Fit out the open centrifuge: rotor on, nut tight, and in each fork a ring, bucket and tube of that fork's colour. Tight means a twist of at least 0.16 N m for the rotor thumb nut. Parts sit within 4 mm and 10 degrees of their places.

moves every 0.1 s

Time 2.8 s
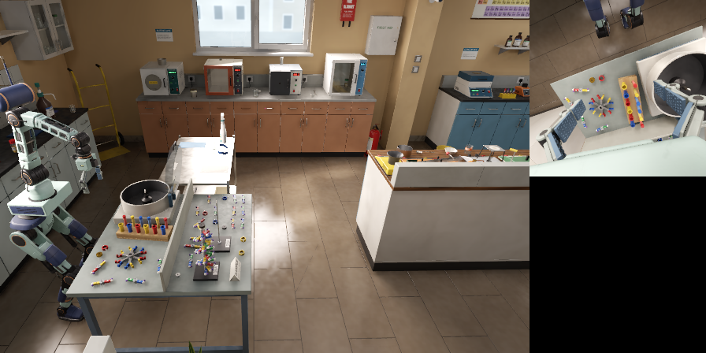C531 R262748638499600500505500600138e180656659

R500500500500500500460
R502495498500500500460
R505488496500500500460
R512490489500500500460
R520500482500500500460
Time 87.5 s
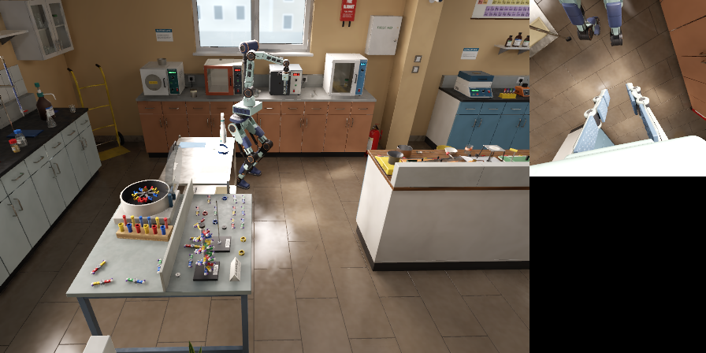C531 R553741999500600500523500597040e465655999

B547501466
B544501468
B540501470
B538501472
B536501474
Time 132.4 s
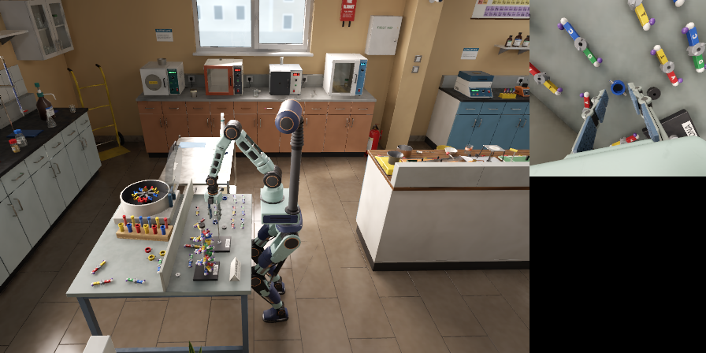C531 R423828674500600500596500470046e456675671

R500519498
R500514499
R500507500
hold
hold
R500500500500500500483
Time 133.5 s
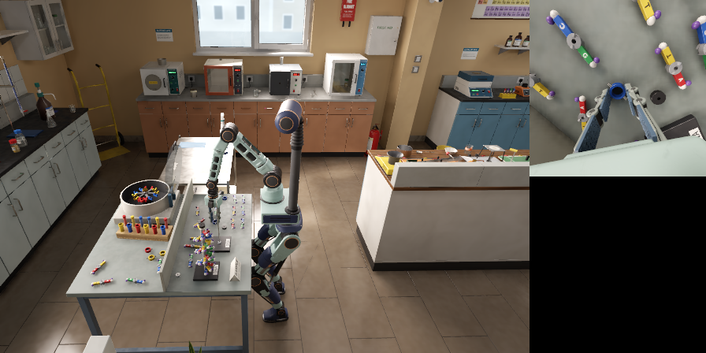C531 R422833673500600500596500470033e451680671

R500498500
R498487499500502500500
R493475496500504500500e516485490
R480465490500508500500
R467460483500512500500
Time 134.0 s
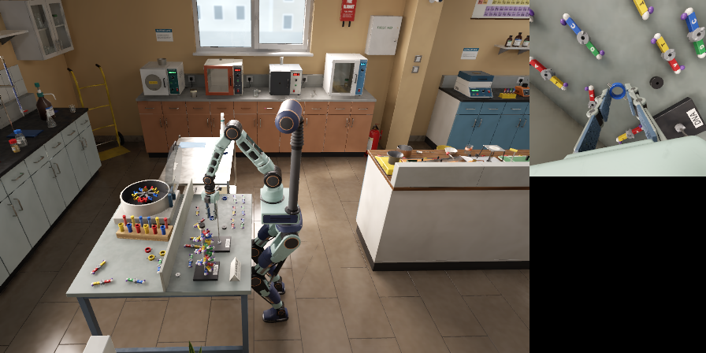C531 R416821670500600500593500462033e457674667

R460460478500515499500
R457461476500517500500
R457462475500519500500
R457461474500520500500
R458466471500521500500
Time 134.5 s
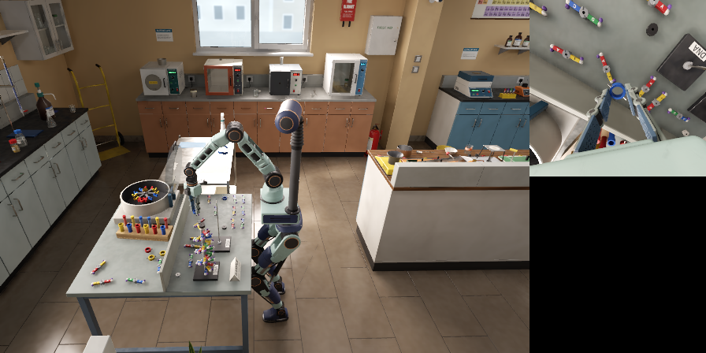C531 R394800657501600500574500433033e460672657

R456470467500522501500
R456478463500522501500
R455485459499522501500
R457496457499522500500
R459504455499522500500
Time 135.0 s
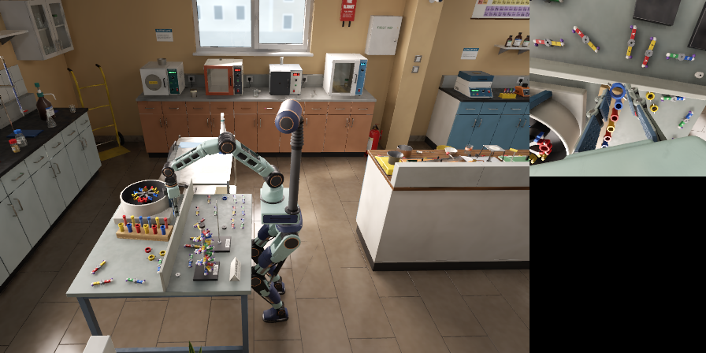C531 R370791636501600500541500409033e450683646

R463514452500521501500
R469522452500521502500
R477533453499520501500
R485541456499519501500
R491547459499518501500
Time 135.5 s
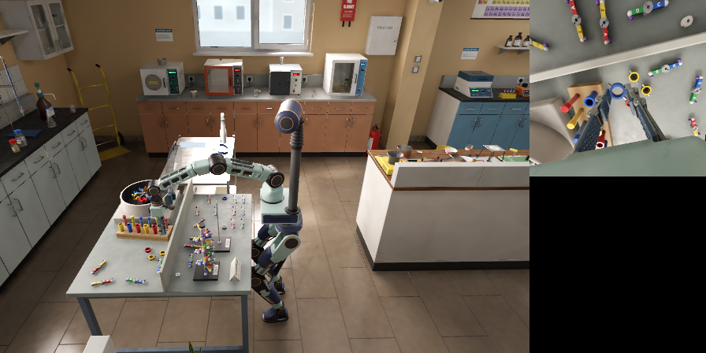C531 R357807611501600500504500400033e438708632

R495549464499516501500
R498546473499513501500
R500541482500510501500
R500529490
R500518496499502501500
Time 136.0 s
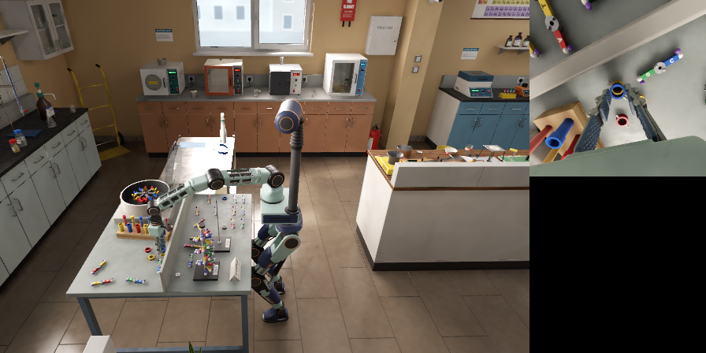C531 R356828600501600501486501401033e434726625

R500507500
hold
hold
hold
R500500501500500500513
hold
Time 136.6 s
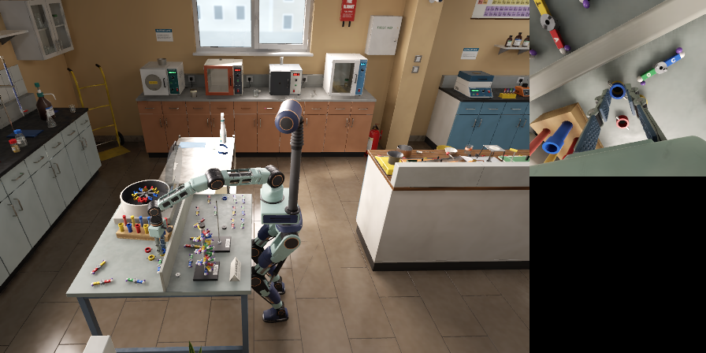C531 R357829601500600500486500401037e434727625

hold
hold
R500494500
R500482501500499500500
R501469508500498500500e506478501
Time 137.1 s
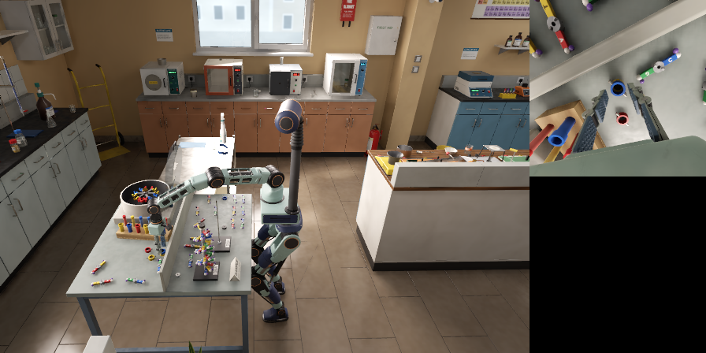C531 R357824601500600500487500401046e435724626

R503460520500498500500
R505457532500497500500
R506456542500495500500
R509459546501494499500
R511463549501494499500
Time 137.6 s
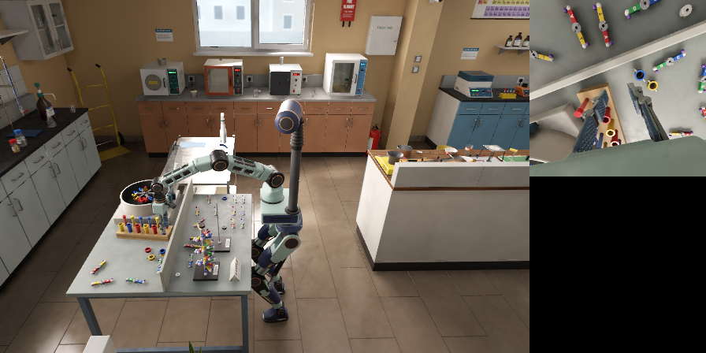C531 R360802621500600500495500400046e441703633

R515469552501494499500
R519475555501494500500
R524483554500494500500
R528491555500493499500
R530500554501493499500
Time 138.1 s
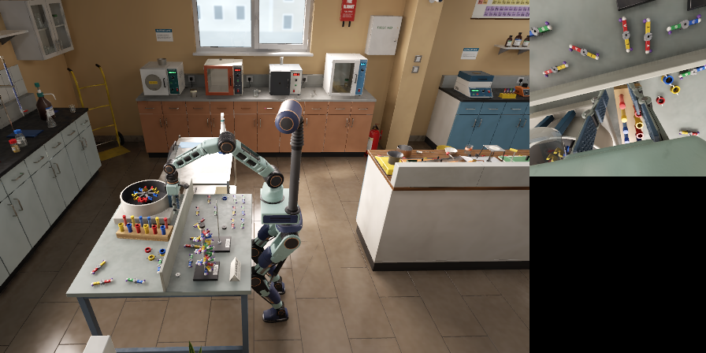C531 R373792650500600499507499400046e450683647

R532507552501493499500e515480518
R534512551501493499500
R534515551501493500500
R534515552501493500500
R533514552501493499500
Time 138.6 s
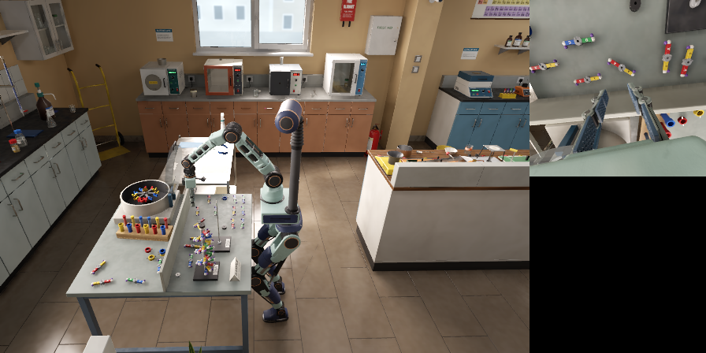C531 R391799678500600500520500402046e457674659

R531513552501493499500
R531513554501493500500
R531512554500493500500
R530512553500493499500
R530513554501494499500
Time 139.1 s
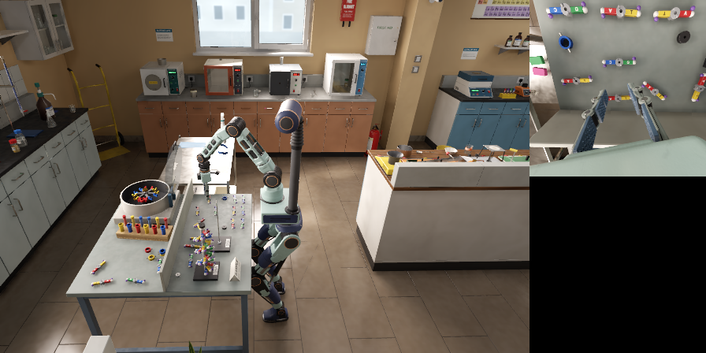C531 R408806706500600499533499406046e460672674

R530513553501494500500
R531515553501494500500
R532517553501494500500
R531521550501495500500
R529525545500496500500
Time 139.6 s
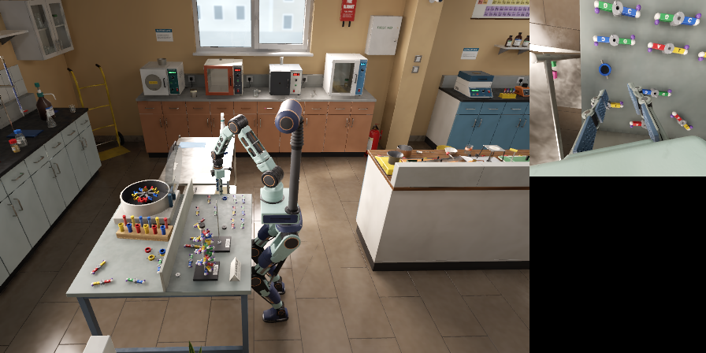C531 R425815734500600500542500409046e462675692

R523528535500496500500e495517529
R514527522501497500500e492517520
R505519509
R502509503
R500502500
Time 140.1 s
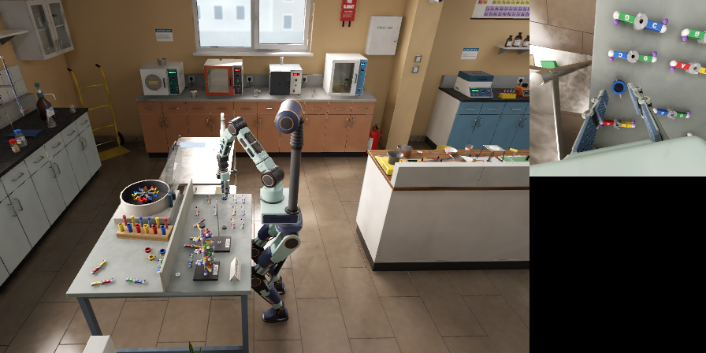C531 R430825742500600500546500411046e460682703

R500500499
hold
R500505499
R499513498
R499518497
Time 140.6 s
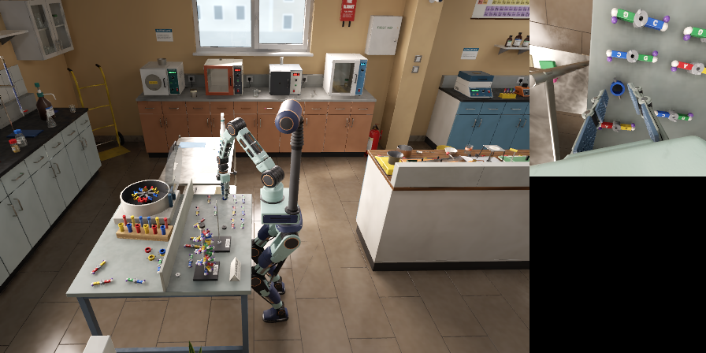C531 R430829741500600500546500411046e458684703

R499516499500499500500
R500512500
R500505501500500500500
hold
hold
R500500499500500500483
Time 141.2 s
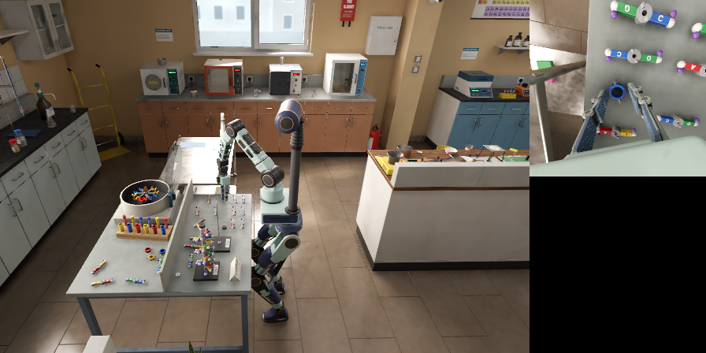C531 R430833741500600500546500411046e456687706

hold
hold
hold
R500500500500500500493
hold
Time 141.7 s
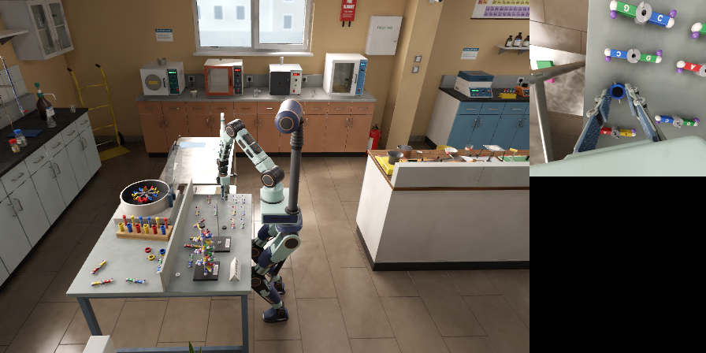C531 R430833741500600500546500411033e456687705

R500493499
R500480498
R499466491
R497454480500501500500
R496448471
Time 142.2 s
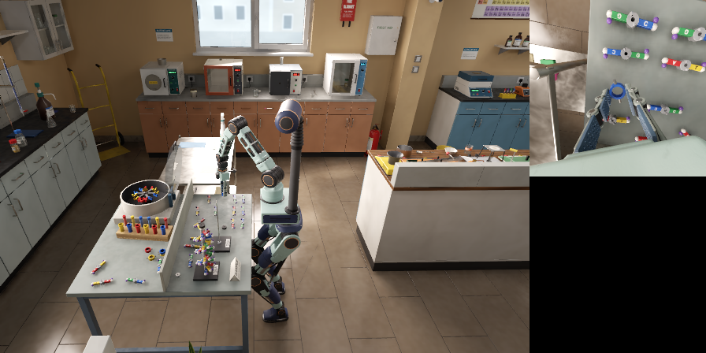C531 R429819737499600500545500411033e462678697

R496447467500501499500
R496448465499502499500
R495447463
R495447463499502499500
R495447463
